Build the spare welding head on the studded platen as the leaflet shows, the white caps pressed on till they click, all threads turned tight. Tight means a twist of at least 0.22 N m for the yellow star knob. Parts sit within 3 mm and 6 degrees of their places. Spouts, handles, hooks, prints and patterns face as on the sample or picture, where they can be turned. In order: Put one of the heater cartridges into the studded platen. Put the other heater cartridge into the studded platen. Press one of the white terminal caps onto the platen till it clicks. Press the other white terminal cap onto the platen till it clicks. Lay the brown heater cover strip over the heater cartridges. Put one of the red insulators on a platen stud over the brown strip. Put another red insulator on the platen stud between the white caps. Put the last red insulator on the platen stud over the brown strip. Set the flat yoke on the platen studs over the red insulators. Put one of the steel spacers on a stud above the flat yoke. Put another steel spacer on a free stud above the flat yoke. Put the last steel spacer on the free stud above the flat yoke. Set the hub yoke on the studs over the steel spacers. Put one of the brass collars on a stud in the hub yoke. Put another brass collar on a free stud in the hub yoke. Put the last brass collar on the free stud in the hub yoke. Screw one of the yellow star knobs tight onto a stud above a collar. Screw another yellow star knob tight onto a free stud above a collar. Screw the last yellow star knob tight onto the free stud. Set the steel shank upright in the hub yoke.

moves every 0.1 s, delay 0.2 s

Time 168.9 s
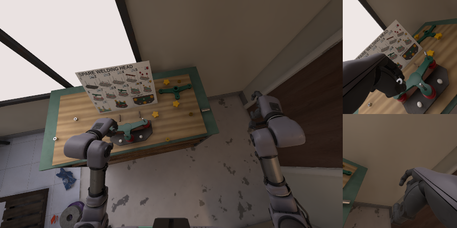C569 R598636311508594534518466592031t515515609i524578610m505543574r489540566l473538559e606640203 L434662287500600503496503400011t515468624i521443625m505441625r488458556l472460551e441653191 E500569

L508514497
L501508500
hold
hold
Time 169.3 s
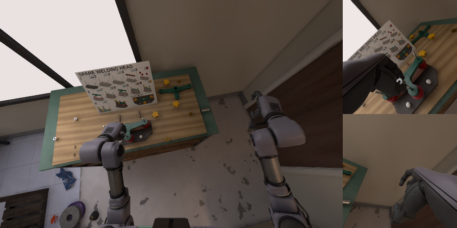C569 R598637311507594534518466592031t515515609i524578610m505543574r489540566l473538559e606640203 L439668285500600502495502400011t515468624i521443625m505441625r488458556l472460551e454652188 E500569

hold
L500501500
L500503500
L500505500
L500505500
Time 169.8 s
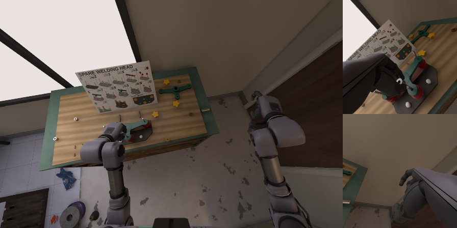C569 R598637311507594534518466592031t515515609i524578610m505543574r489540566l473538559e606640203 L439668285500600502495502400011t515468624i521443625m505441625r488458556l472460551e454652188 E500569

L500504500
L500503500
hold
hold
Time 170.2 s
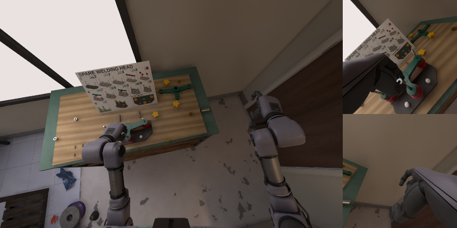C569 R598637311507594534518466592031t515515609i524578610m505543574r489540566l473538559e606640203 L439670285500600502495502400011t515468624i521443625m505441625r488458556l472460551e454652187 E500569

hold
L500505500
L500509500
L500510500
L500508500
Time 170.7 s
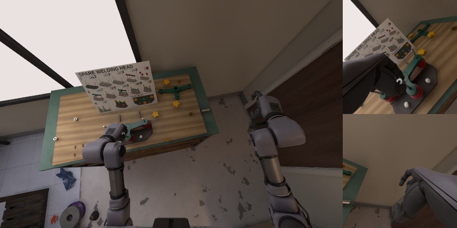C569 R598637311507594534518466592031t515515609i524578610m505543574r489540566l473538559e606640203 L439672285500600502495502400011t515468624i521443625m505441625r488458556l472460551e454652186 E500569

L500507500
L500507500
L500505500
L500503500
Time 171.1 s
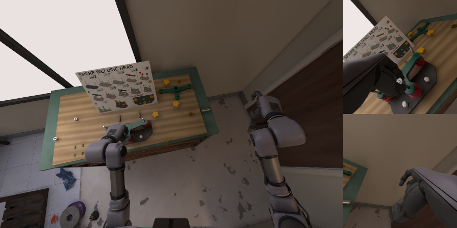C569 R598637311507594534518466592031t515515609i524578610m505543574r489540566l473538559e606640203 L439675285500600502495502400011t515468624i521443625m505441625r488458556l472460551e453651185 E500569

hold
hold
hold
L500510500
L500519500
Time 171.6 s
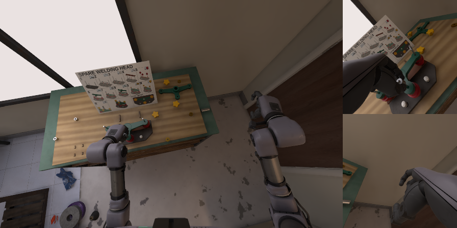C569 R598637311507594534518466592031t515515609i524578610m505543574r489540566l473538559e606640203 L439676285500600502495502400011t515468624i521443625m505441625r488458556l472460551e453651185 E500569

L500521500
L500515500
L500508500
hold
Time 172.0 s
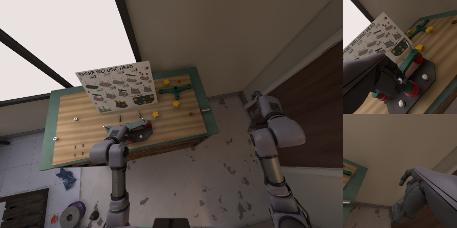C569 R598637311507594534518466592031t515515609i524578610m505543574r489540566l473538559e606640203 L439683285500600502495502400011t515468624i521443625m505441625r488458556l472460551e453651183 E500569

hold
Lt501489497i500504499m500506498
Lt500496499i500501499m500502499
Lt500501500i500499500m500499500
L500499500
L500495500t500501500i500499500m500499500
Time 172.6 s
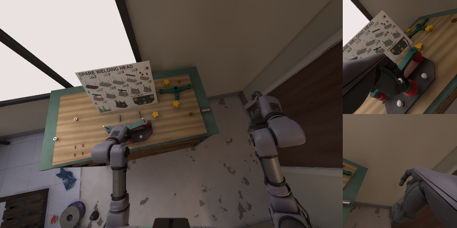C569 R598637311507594534518466592031t515515609i524578610m505543574r489540566l473538559e606640203 L439684285500600502495502400013t515469624i521442625m505440626r488458556l472460551e453651182 E500569

L500487500t500501500i500499500m500499500
L499473501t500503500i500497500m500497500
L496463503t500506500i501493500m500494500r500501503l500501502
L484461510500499500500t500504500i501493500r500502506l500501504
